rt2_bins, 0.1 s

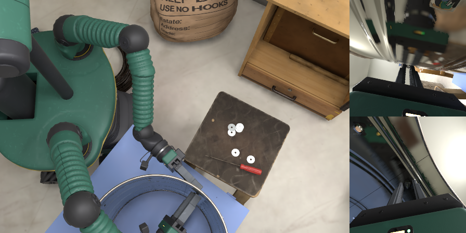R 472 -403 803, 65 76 0, 27 -23 94, 30. L 486 -371 802, 66 -75 -1, 2 3 -100, 13. Base. Camera 403 -496 2012, 2 29 -96, 100 -5 0

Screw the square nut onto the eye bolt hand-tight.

0 128 128 128 99 95 130 185 128 128 128 128 128 128 254 128 128 128
